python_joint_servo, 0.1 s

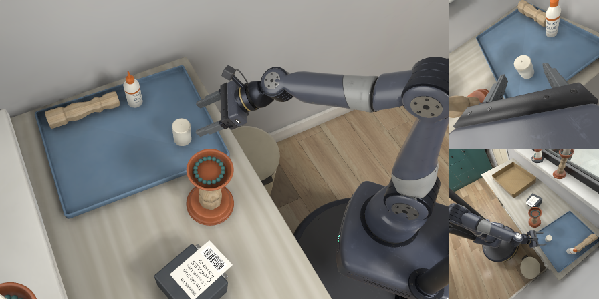R joints 7 19 94 58 28 108, 613 20 100, 76 30 -58, 37 -93 -1, 78. Torso joints 281. Base. Camera 336 654 1080, 17 -49 -85, -94 -35 2
arm.servo_j([0.126, 0.330, 1.647, 1.011, 0.488, 1.889])
arm.gripper.move(0.078)
torso.move(0.281)
base.move(0.000, 0.000, 0.000)

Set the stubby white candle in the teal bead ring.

arm.servo_j([0.117, 0.348, 1.641, 1.028, 0.475, 1.875])
